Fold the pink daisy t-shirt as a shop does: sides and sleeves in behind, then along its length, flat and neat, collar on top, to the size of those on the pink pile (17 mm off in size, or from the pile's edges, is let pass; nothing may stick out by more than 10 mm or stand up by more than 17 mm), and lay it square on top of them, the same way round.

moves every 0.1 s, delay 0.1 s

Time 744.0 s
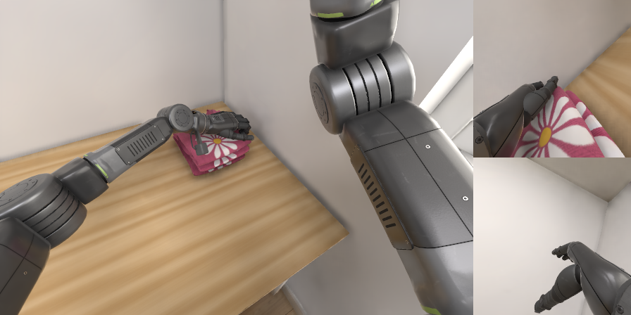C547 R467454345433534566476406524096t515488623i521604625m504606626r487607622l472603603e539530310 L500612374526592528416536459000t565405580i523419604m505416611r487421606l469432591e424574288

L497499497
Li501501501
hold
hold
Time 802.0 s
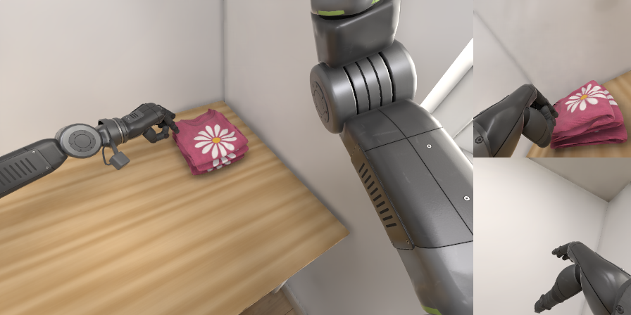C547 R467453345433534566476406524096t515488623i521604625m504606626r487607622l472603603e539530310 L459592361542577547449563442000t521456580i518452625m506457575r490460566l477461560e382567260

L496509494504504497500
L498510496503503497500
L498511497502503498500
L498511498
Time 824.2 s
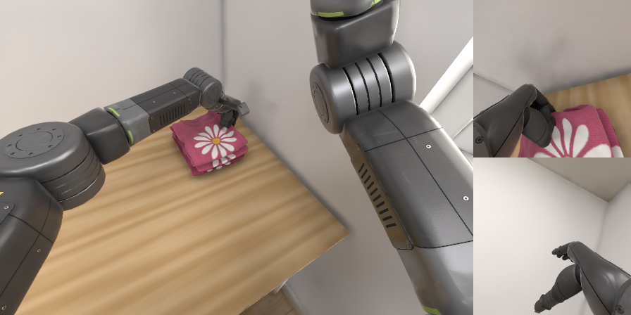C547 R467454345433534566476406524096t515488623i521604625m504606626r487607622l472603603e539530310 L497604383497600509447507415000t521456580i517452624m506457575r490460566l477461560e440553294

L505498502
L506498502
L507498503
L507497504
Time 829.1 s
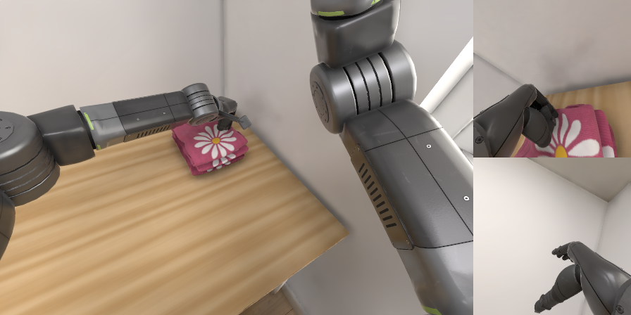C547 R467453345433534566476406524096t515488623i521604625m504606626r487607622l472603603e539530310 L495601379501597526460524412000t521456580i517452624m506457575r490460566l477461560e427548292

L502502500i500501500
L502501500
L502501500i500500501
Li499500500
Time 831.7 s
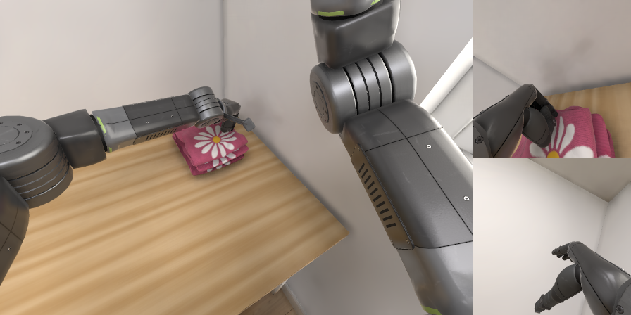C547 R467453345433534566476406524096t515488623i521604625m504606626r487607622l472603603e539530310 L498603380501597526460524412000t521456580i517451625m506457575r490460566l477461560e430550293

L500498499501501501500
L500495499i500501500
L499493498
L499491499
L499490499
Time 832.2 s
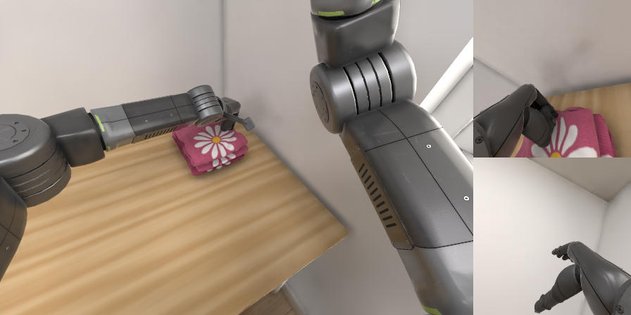C547 R467453345433534566476406524096t515488623i521604625m504606626r487607622l472603603e539530310 L497602380500596527459525412000t521456580i517452624m506457575r490460566l477461560e430549293

L499488500
L499486500
L499485500
L499485502499499500500e504491500
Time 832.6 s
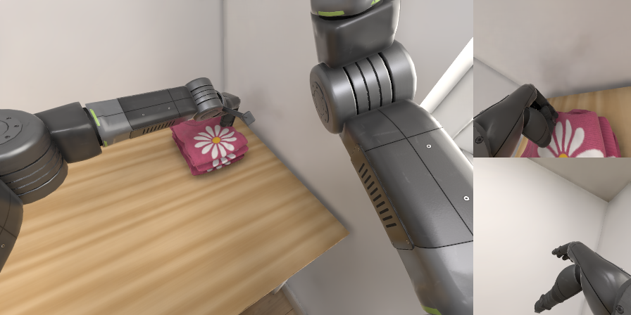C547 R467453345433534566476406524096t515488623i521604625m504606626r487607622l472603603e539530310 L497598381500596527459524412000t521456580i517453624m506457575r490460566l477461560e430548292

L498485504498499499500e506492501
L497485508497498498500
L496485510497498497500
L495486512496497497500
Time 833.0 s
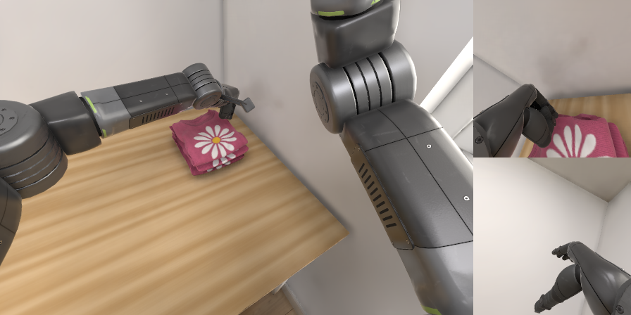C547 R467453345433534566476406524096t515488623i521604625m504606626r487607622l472603603e539530310 L496592383501597524461523411000t521456580i517453624m506457575r490460566l477461560e431544293

L494488512496497497500
L495489512496497497500
L495490511496498498500
L497492507497498498500
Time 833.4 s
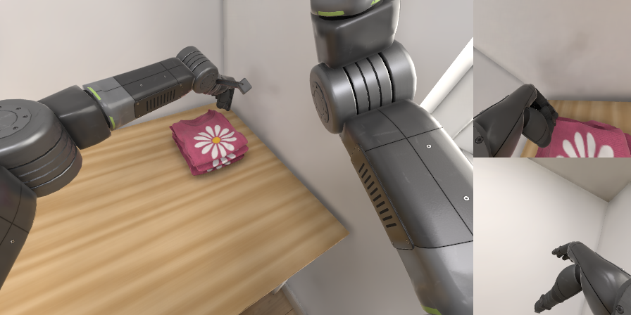C547 R467453345433534566476406524096t515488623i521604625m504606626r487607622l472603603e539530310 L494588388504598519465519408000t521456580i517453624m506457575r490460566l477461560e436544293

L498495503499499499500
hold
hold
hold
L503500496500501501500
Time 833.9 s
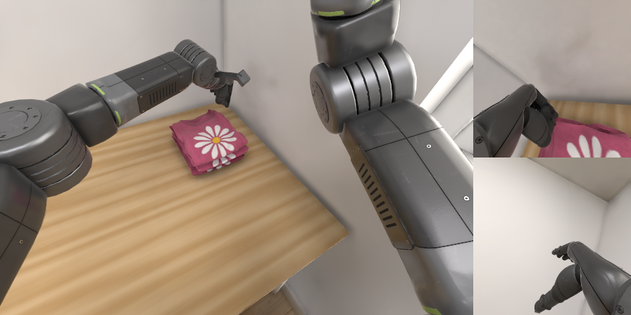C547 R467453345433534566476406524096t515488623i521604625m504606626r487607622l472603603e539530310 L494587390505598517466518407000t521456580i517453624m506457575r490460566l477461560e439545294

L506501493500502501500
L508502491500503501500
L508503491500503501500
L509504491499503501500
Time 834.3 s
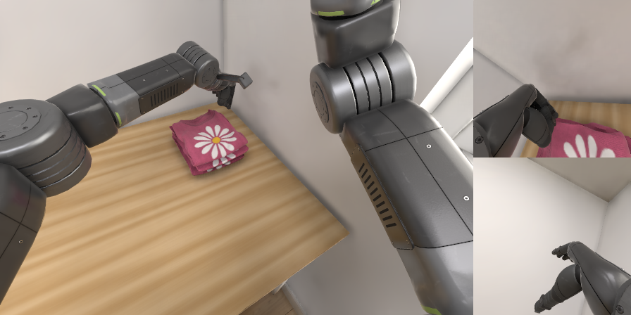C547 R467453345433534566476406524096t515488623i521604625m504606626r487607622l472603603e539530310 L496588388505599517464517408000t521456580i517453624m506457575r490460566l477461560e438545293

L510505490499503502500
L511505490499503502500
L510506490499504502500
L510507490499504502500
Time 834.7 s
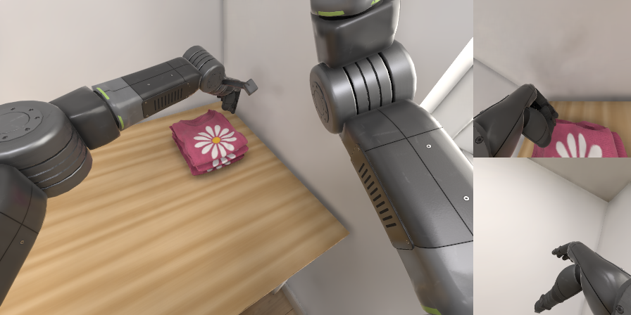C547 R467453345433534566476406524096t515488623i521604625m504606626r487607622l472603603e539530310 L499590385503599515460515410000t521456580i517453624m506457575r490460566l477461560e439545294

L510507490499504502500
L510508490499504502500
L509508491498504502500e506501500
L508510491498504502500
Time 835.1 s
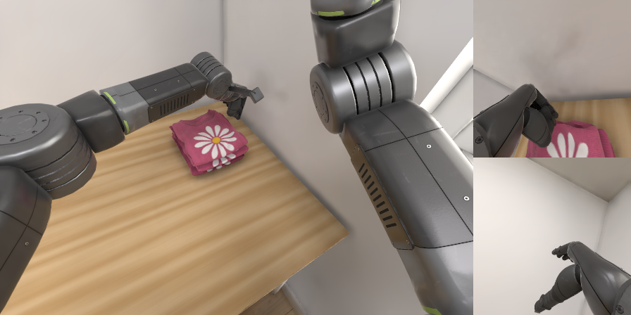C547 R467453345433534566476406524096t515488623i521604625m504606626r487607622l472603603e539530310 L503593381501599514455513412000t521456580i517453624m506457575r490460566l477461560e440546294

L509509492498505502500
L508511492498504502500
L507511493498504502500
L503510495e504512500
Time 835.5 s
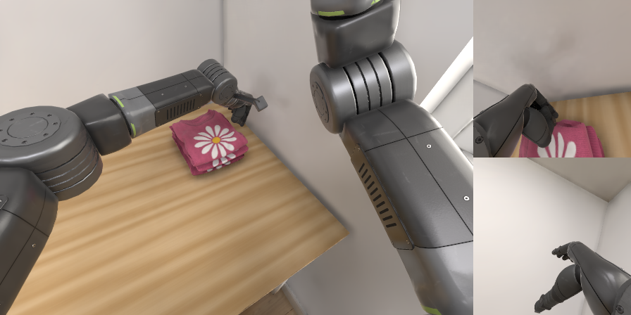C547 R467453345433534566476406524096t515488623i521604625m504606626r487607622l472603603e539530310 L507597378499599511449509414000t521456580i517453624m506457575r490460566l477461560e442547294

L501509497e502514500
L499509497
L498509497
L498506497
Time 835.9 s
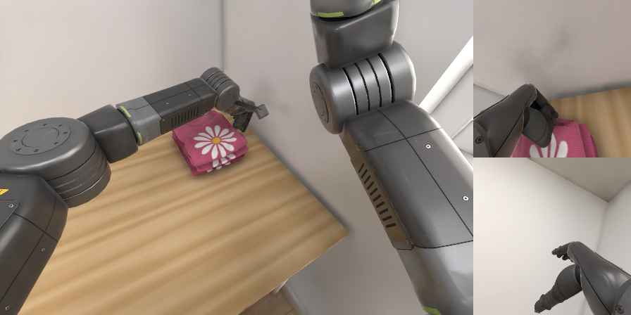C547 R467454345433534566476406524096t515488623i521604625m504606626r487607622l472603603e539530310 L507602377498600510448507415000t521456580i517453624m506457575r490460566l477461560e442551294

L497503498
L496501497
L495501496
L495500496
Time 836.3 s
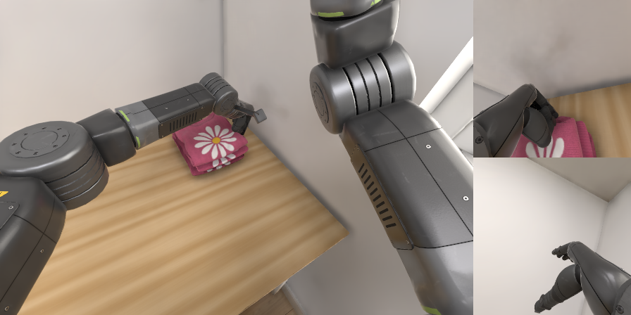C547 R467454345433534566476406524096t515488623i521604625m504606626r487607622l472603603e539530310 L506604377498600510448507415000t521456580i517453624m506457575r490460566l477461560e441553294

L496500496
L496499497
L496499497
L496499497
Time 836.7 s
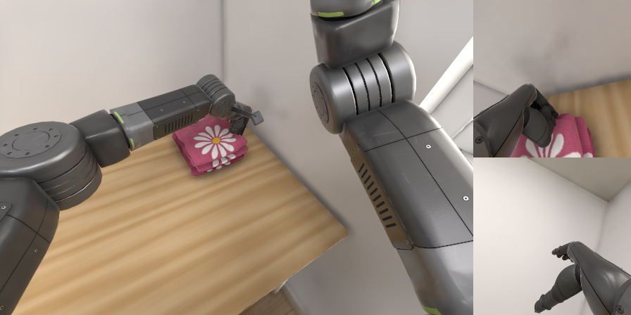C547 R467454345433534566476406524096t515488623i521604625m504606626r487607622l472603603e539530310 L505605376498599510448508415000t521456580i517453624m506457575r490460566l477461560e438553294

L497499497
L497499497
L497499497
hold
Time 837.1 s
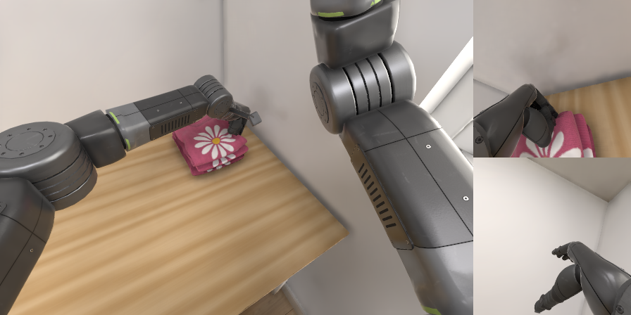C547 R467454345433534566476406524096t515488623i521604625m504606626r487607622l472603603e539530310 L504605375498599510448507415000t521456580i517453624m506457575r490460566l477461560e437553294

L498499498
hold
L499498498
hold
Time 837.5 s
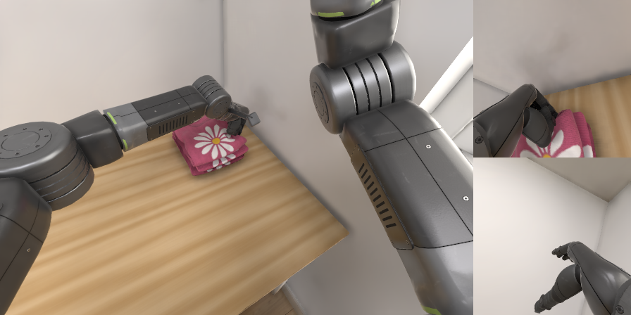C547 R467454345433534566476406524096t515488623i521604625m504606626r487607622l472603603e539530310 L503605375498599510448507415000t521456580i517453624m506457575r490460566l477461560e436553294

hold
L500499499
hold
L501499499
L501499500
L502499500500500501500
L502498500
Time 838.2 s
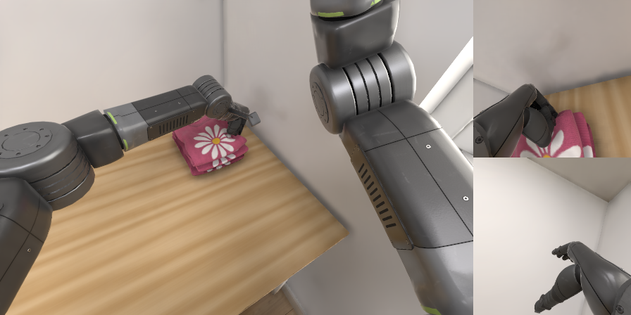C547 R467454345433534566476406524096t515488623i521604625m504606626r487607622l472603603e539530310 L503605375498600510448507415000t521456580i517453624m506457575r490460566l477461560e436553294

L503498500
L503498501
L504498502
L505498502
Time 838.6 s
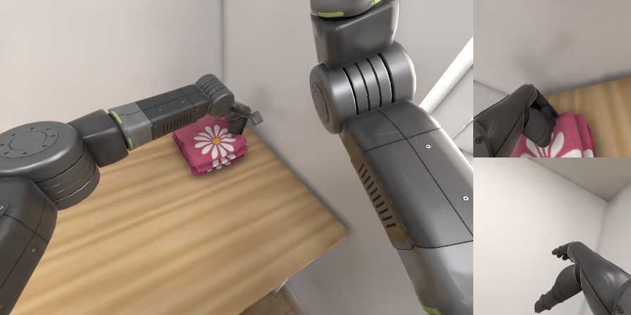C547 R467454345433534566476406524096t515488623i521604625m504606626r487607622l472603603e539530310 L504604376497599510448507415000t521456580i517453624m506457575r490460566l477461560e438553294

L506497503
L505496503
L505495503
L504493503
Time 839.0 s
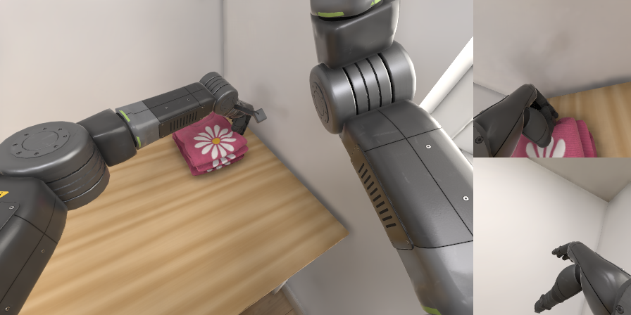C547 R467454345433534566476406524096t515488623i521604625m504606626r487607622l472603603e539530310 L506604377497600509448507415000t521456580i517453624m506457575r490460566l477461560e441553294

L503490504
L502487504
L501484504
L498483505
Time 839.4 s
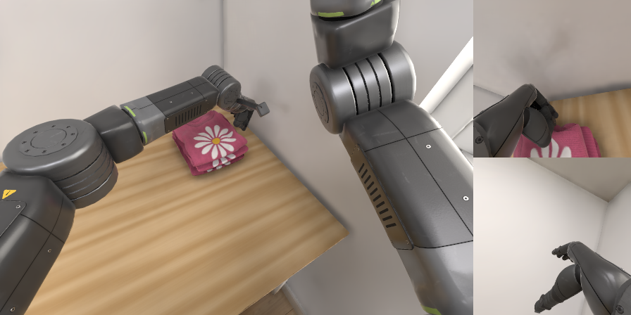C547 R467454345433534566476406524096t515488623i521604625m504606626r487607622l472603603e539530310 L508600379497600510448507415000t521456580i517453624m506457575r490460566l477461560e445552294

L497484505
L494486505501498499500
L492487506501497498500
L488487507502495498500
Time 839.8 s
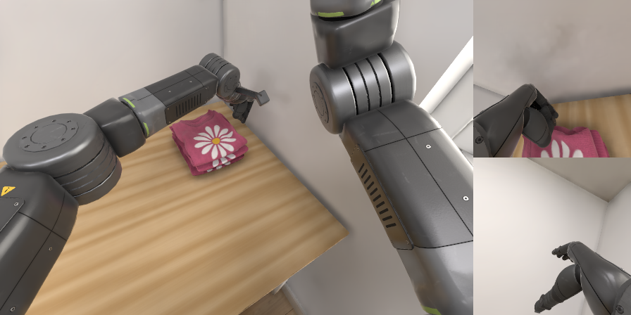C547 R467454345433534566476406524096t515488623i521604625m504606626r487607622l472603603e539530310 L506595382498599510449508414000t521456580i517453624m506457575r490460566l477461560e447549294

L486488507502495497500
L485489507502494497500
L484490508502494496500
L484491508502493496500
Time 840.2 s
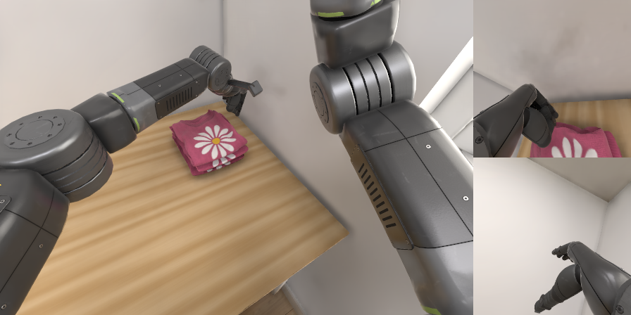C547 R467454345433534566476406524096t515488623i521604625m504606626r487607622l472603603e539530310 L502591385501599512455511411000t521456580i517453624m506457575r490460566l477461560e444548294

L484492507502493496500e492495500
L485493506502494497500
L486493506502494497500
L490494504502496498500
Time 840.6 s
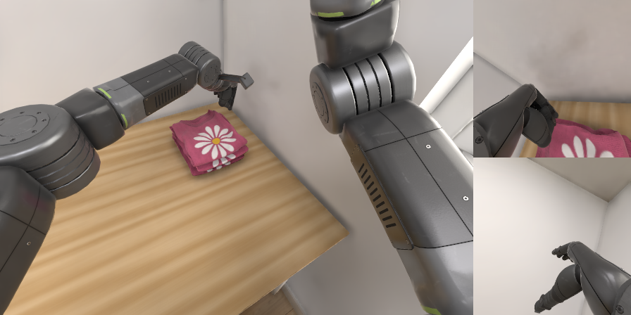C547 R467454345433534566476406524096t515488623i521604625m504606626r487607622l472603603e539530310 L496588389504599515464516408000t521456580i517453624m506457575r490460566l477461560e440546294

hold
L498498499
hold
hold
L496502498501500501500
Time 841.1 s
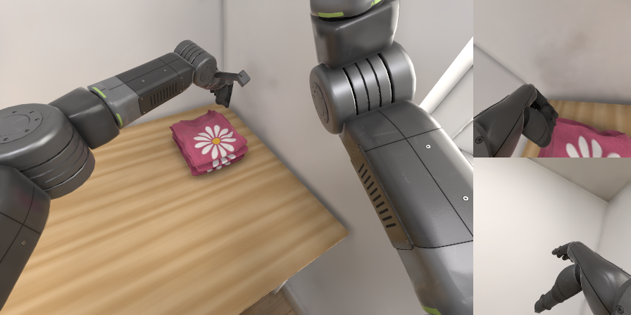C547 R467454345433534566476406524096t515488623i521604625m504606626r487607622l472603603e539530310 L494587390505598517467517407000t521456580i517453624m506457575r490460566l477461560e439546294

L493506497503501502500
L490509497504502502500
L489509496505503502500
L489510496505503503500
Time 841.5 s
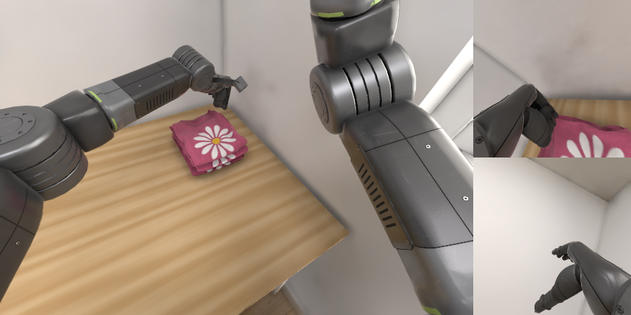C547 R467454345433534566476406524096t515488623i521604625m504606626r487607622l472603603e539530310 L492589389504598519465519408000t521456580i517453624m506457575r490460566l477461560e435547293

L490511496505503503500
L492512497503503502500
L494512498502502501500
L497512498
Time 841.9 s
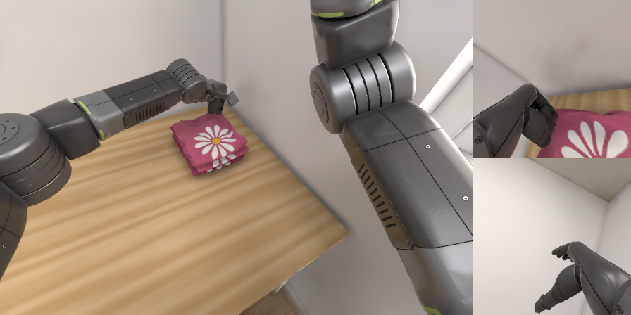C547 R467454345433534566476406524096t515488623i521604625m504606626r487607622l472603603e539530310 L488594389501597525461524411000t521456580i517453624m506457575r490460566l477461560e429549292

L499512499
L500512499
L501511499
L501508499
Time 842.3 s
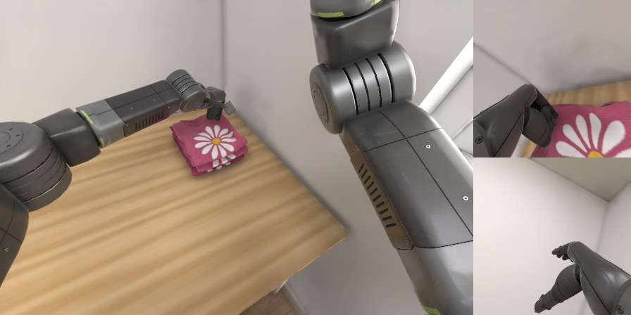C547 R467454345433534566476406524096t515488623i521604625m504606626r487607622l472603603e539530310 L487599389501597526460524412000t521456580i517453624m506457575r490460566l477461560e428552292

L501507499
L501505499
L502504499
L502501500
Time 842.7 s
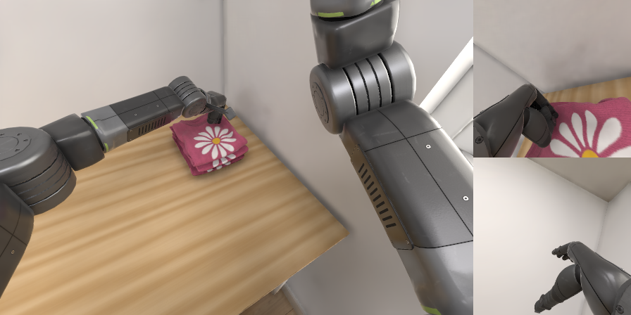C547 R467454345433534566476406524096t515488623i521604625m504606626r487607622l472603603e539530310 L487603389501597526460524412000t521456580i517453624m506457575r490460566l477461560e429554292

L503500501
L503499501
L503499500
L503499500i500498501
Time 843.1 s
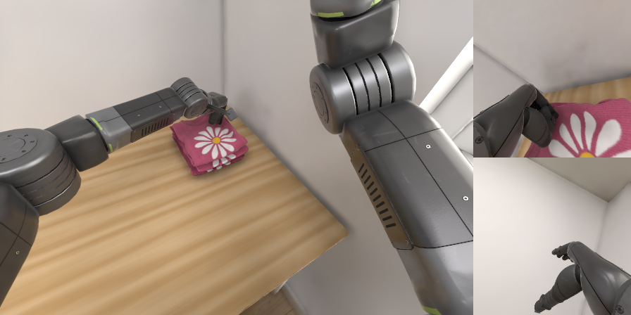C547 R467454345433534566476406524096t515488623i521604625m504606626r487607622l472603603e539530310 L488603389501597526460524412000t521456580i517453624m506457575r490460566l477461560e431555293

L503499500
L503499500i500498501
L502499500
hold
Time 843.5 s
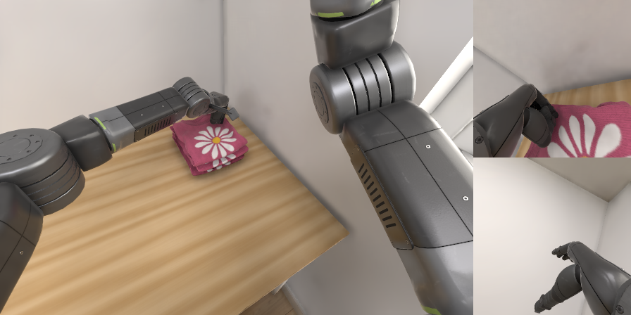C547 R467454345433534566476406524096t515488623i521604625m504606626r487607622l472603603e539530310 L489603390501597526460524412000t521456580i517452625m506457575r490460566l477461560e432555293

Li499498500
L501499499
Li499497501
hold
Li499496501
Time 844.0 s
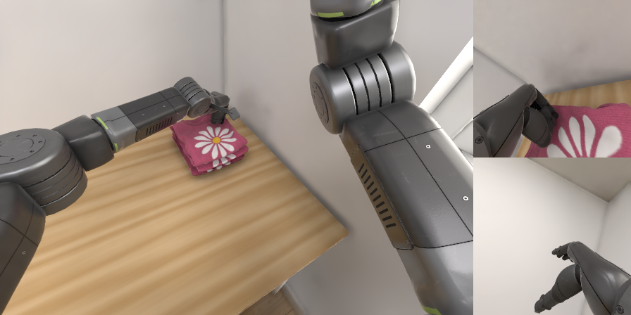C547 R467454345433534566476406524096t515488623i521604625m504606626r487607622l472603603e539530310 L489603390501597526460524412000t521456580i517453624m506457575r490460566l477461560e433555293

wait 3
Li499496501
hold
Li499495501
hold
hold
L500497499i499495501
L500494499
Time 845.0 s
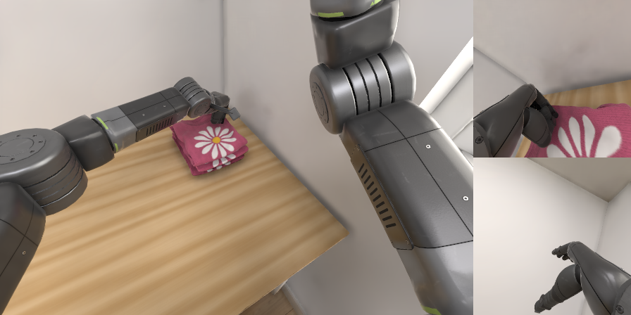C547 R467454345433534566476406524096t515488623i521604625m504606626r487607622l472603603e539530310 L490603390501597526460524412000t521456580i517452624m506457575r490460566l477461560e433555293

L500491499i499494502
L500491498501500501500i499495501
L500491498i500499500e500492501
L501491497i501503499
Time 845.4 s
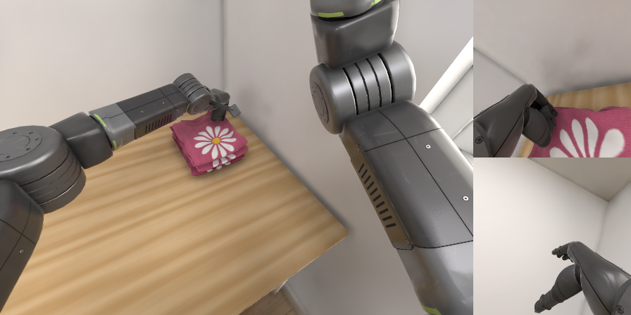C547 R467454345433534566476406524096t515488623i521604625m504606626r487607622l472603603e539530310 L490601390500596526460524412000t521456580i517448625m506457575r490460566l477461560e432554293

L501490497
L501491496
L502492493i500502499
L505493488
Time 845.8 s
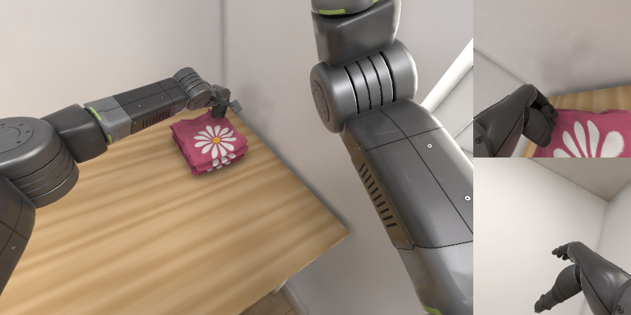C547 R467453345433534566476406524096t515488623i521604625m504606626r487607622l472603603e539530310 L490597389500596527460524412000t521456580i518451625m506457575r490460566l477461560e432551293

L508493483i499500500
L510494479i500499501
L511495477
L511497477
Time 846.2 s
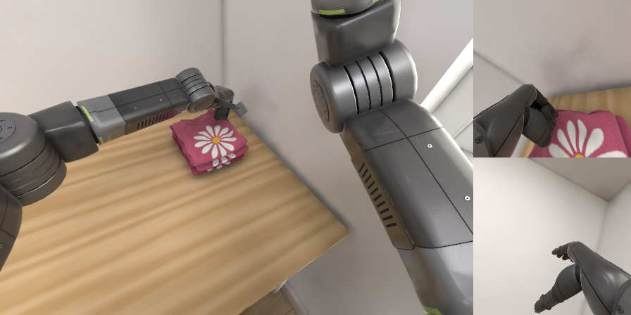C547 R467453345433534566476406524096t515488623i521604625m504606626r487607622l472603603e539530310 L493595383500596527460525412000t521456580i517451625m506457575r490460566l477461560e428549292

L511500478
L510502479
L509503481e497499499
L507504485e498499499
